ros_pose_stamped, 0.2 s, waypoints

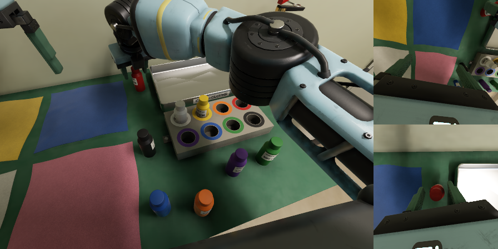R 725 56 68, 39 14 -91, 34 -94 0, 57. L 537 227 221, 0 0 -100, 0 -100 0, 110. Base. Head -12 52. Camera 221 -16 389, 60 -13 -79, -21 -98 0
right_pose: {position: {x: 0.7250, y: 0.0562, z: 0.0684}, orientation: {x: -0.962, y: -0.171, z: -0.210, w: 0.038}}
right_gripper: {position: 0.0566}
left_pose: {position: {x: 0.5369, y: 0.2267, z: 0.2212}, orientation: {x: 1.000, y: 0.001, z: 0.000, w: 0.000}}
left_gripper: {position: 0.1100}
base: {forward: 0.0000, left: 0.0000, turn_left: 0.000}
head: {pan: -0.210, tilt: 0.906}

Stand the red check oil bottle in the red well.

right_pose: {position: {x: 0.7248, y: 0.0552, z: 0.0524}, orientation: {x: -0.962, y: -0.171, z: -0.210, w: 0.038}}
left_pose: {position: {x: 0.5369, y: 0.2266, z: 0.2212}, orientation: {x: 1.000, y: 0.000, z: 0.000, w: 0.000}}
